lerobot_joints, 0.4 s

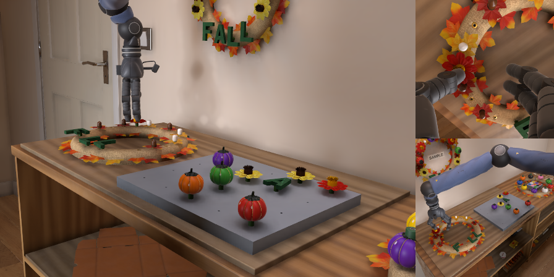R joints 98 -8 -129 48 -67 31 -63, 961 92 100, -2 -6 -100, -85 -52 5, 65, tips 0 -44 176, 15 44 178, -15 43 178. Torso joints 749. Camera -162 -802 372, 85 47 -24, 49 -87 3
{"j1.pos": 98.4, "j2.pos": -7.9, "j3.pos": -129.2, "j4.pos": 48.4, "j5.pos": -67.4, "j6.pos": 31.3, "j7.pos": -62.8, "grip.pos": 43, "thumb_x.pos": 0.0, "thumb_y.pos": -44.0, "thumb_z.pos": 175.7, "index_x.pos": 15.2, "index_y.pos": 43.8, "index_z.pos": 177.6, "middle_x.pos": -15.2, "middle_y.pos": 43.4, "middle_z.pos": 177.9, "t1.pos": 748.6}

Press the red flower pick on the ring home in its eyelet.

{"j1.pos": 97.6, "j2.pos": -8.4, "j3.pos": -129.8, "j4.pos": 47.1, "j5.pos": -67.4, "j6.pos": 31.8, "j7.pos": -63.4, "grip.pos": 44, "thumb_x.pos": 0.0, "thumb_y.pos": -45.2, "thumb_z.pos": 176.2, "index_x.pos": 15.2, "index_y.pos": 44.1, "index_z.pos": 177.7, "middle_x.pos": -15.2, "middle_y.pos": 43.6, "middle_z.pos": 177.6, "t1.pos": 748.0}
